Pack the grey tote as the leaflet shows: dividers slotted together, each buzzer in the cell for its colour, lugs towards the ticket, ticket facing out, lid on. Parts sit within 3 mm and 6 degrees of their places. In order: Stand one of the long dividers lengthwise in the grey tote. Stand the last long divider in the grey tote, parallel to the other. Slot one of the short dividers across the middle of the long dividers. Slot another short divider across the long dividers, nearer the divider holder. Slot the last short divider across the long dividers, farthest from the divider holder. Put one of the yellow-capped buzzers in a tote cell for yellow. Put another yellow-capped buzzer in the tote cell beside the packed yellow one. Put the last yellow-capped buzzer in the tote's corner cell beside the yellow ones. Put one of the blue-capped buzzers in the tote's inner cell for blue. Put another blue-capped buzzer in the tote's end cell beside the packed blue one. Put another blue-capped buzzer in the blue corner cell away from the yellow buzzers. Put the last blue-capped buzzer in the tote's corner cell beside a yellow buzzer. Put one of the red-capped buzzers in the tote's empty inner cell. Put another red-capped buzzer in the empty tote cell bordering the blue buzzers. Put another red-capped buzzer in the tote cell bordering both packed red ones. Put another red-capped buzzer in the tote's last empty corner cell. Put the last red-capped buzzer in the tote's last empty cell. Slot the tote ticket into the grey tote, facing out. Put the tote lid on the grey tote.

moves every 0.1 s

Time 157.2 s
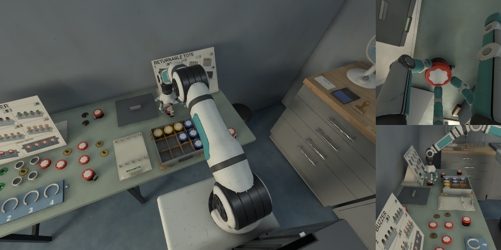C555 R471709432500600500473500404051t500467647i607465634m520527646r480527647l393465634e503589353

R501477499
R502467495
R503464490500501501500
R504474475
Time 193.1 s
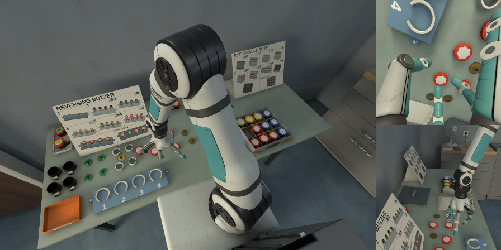C555 R470696351500600500514500599055t500465647i613463629m521529647r479528647l390464632e502544315

R504499512500504500500
R507500527500509500500
R511501541500513500500
R513501549500516500500t500499500m500501500r500501500
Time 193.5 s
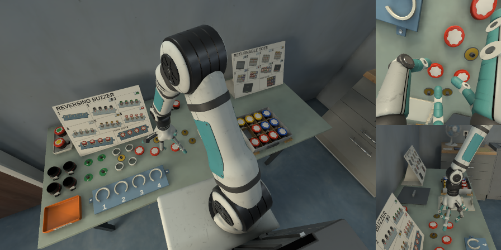C555 R474696365500600499529501596055t500465647i613463629m521529647r479528647l390464632e503546320

R513501552501517500500t500496500m502503500r498503500
R512500552501516500500
R510500552501515500500
R508500552501515500500l496499496
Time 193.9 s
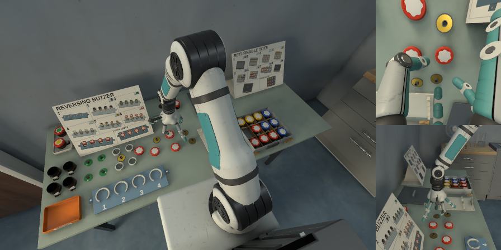C555 R478697389500600499552500586061t500461647i613463629m523531647r477531647l390464632e506553331

R507501553501514500500
R506501553501513500500
R504500553501512500500
R503500553501512500500
